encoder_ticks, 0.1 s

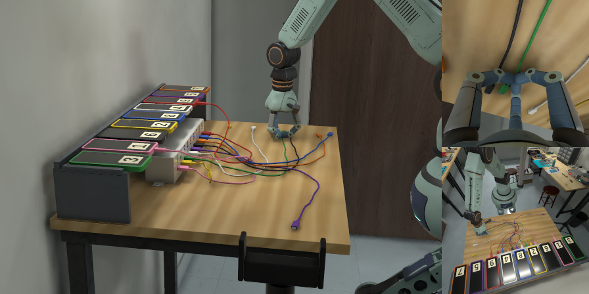R joints 31 30 106 5 34 -33, 389 -266 -1, 0 -6 -100, 100 -2 0, 0, tips 0 -9 132, 7 3 132, -4 3 132. Torso joints 198. Base. Camera 321 1302 474, 15 -94 -31, -99 -16 1
2402,2388,3251,2102,2433,1667,0,0,-9,132,7,3,132,-4,3,132,198,0,0,2048

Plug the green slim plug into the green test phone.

2401,2392,3251,2102,2431,1668,10,0,6,120,-14,-8,112,16,-9,111,198,0,0,2048
